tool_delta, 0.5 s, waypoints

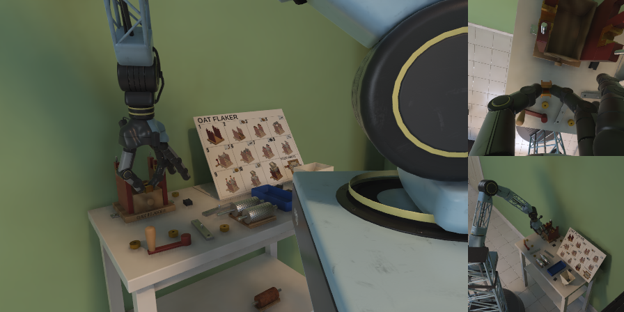R -238 231 757, -8 98 16, 70 -5 71, 11, tips 0 -18 175, 30 102 173, 0 16 177, -30 107 171. Base. Camera 1155, -1 22 98, 100 4 0

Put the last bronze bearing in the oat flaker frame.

R598564446481512523489t500519491i500493503m500469485r500492504 B500500500
